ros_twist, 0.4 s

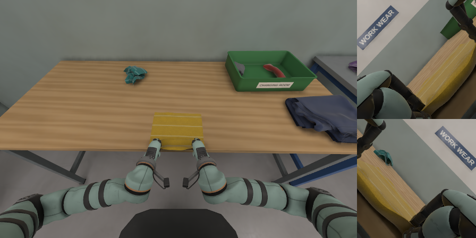R 414 -65 23, 54 7 -84, 83 11 55, 1, tips 12 30 106, 15 44 106, 4 45 107. L 415 79 22, 54 -7 -84, -83 12 -55, 2, tips 12 -27 105, 14 -42 105, 4 -42 107. Base. Head 0 43. Camera 150 0 541, 62 0 -78, 0 -100 0

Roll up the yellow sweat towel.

right_twist: {linear: {x: -0.026, y: -0.001, z: 0.014}, angular: {x: -0.02, y: 0.09, z: 0.00}}
right_gripper: {position: 0.000}
right_thumb: {thumb_x: 0.000, thumb_y: 0.000, thumb_z: 0.000}
right_index: {index_x: 0.000, index_y: 0.000, index_z: 0.000}
right_middle: {middle_x: 0.000, middle_y: 0.000, middle_z: 0.000}
left_twist: {linear: {x: -0.027, y: 0.003, z: 0.014}, angular: {x: 0.01, y: 0.10, z: 0.00}}
left_gripper: {position: 0.000}
left_thumb: {thumb_x: 0.000, thumb_y: 0.000, thumb_z: 0.000}
left_index: {index_x: 0.000, index_y: 0.000, index_z: 0.000}
left_middle: {middle_x: 0.000, middle_y: 0.000, middle_z: 0.000}
cmd_vel: {linear: {x: 0.000, y: 0.000}, angular: {z: 0.000}}
head: {pan: 0.00, tilt: 0.00}
